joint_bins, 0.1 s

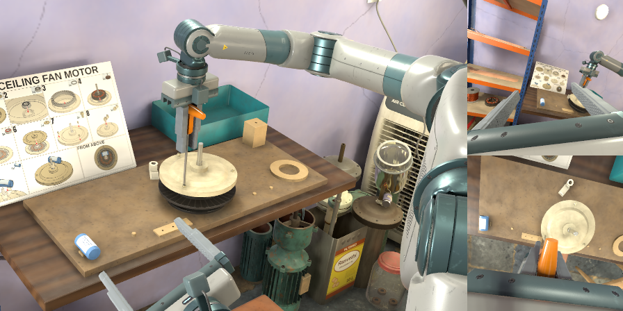R joints 75 47 -70 95 -99 100 75, 636 -316 214, 0 0 -100, -48 -88 0, 23. L joints -6 20 16 144 -114 58 4, 502 202 307, 77 -63 -8, -55 -72 43, 128. Torso joints 759. Base. Camera 190 914 920, 23 -85 -48, -95 -31 10

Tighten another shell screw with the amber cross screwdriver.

127 127 130 128 127 130 171 20 128 128 128 128 128 128 128 255 128 128 128 128
